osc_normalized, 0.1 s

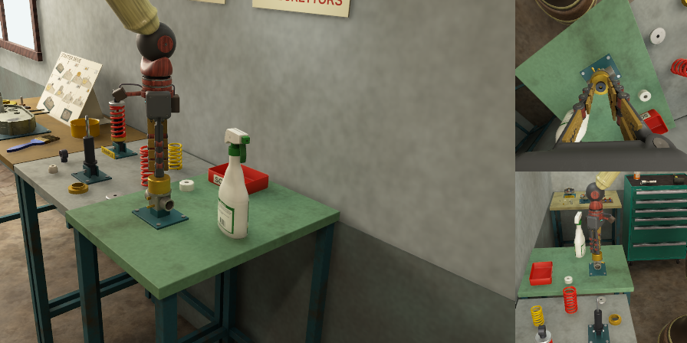R 659 -8 130, 0 0 -100, 43 90 0, 28. Camera 140 -963 539, 61 71 -36, 77 -64 5

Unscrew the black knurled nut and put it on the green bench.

[-0.003, 0.001, -0.002, 0.000, 0.001, -0.332, 0.57]
